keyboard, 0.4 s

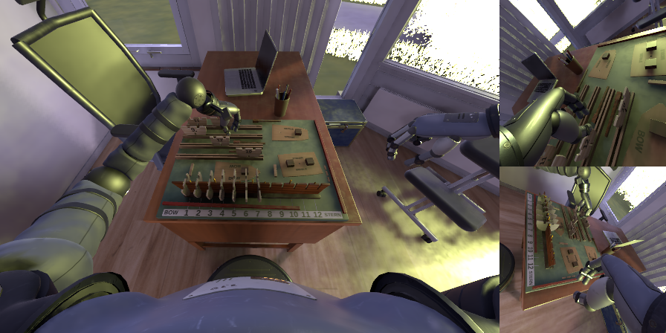R 369 317 250, 0 100 0, -76 0 66, 20, tips 15 29 125, 24 64 125, 6 64 125, -10 40 66, -21 39 60. L -69 431 470, 1 100 2, -64 2 -77, 16, tips 15 -31 124, 24 -62 125, 6 -62 125, -10 -40 65, -22 -39 59. Base. Head 0 54. Camera 568, 0 82 58, 100 0 0

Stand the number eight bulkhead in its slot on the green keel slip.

R> x1 L> a48 w89 k1 q25
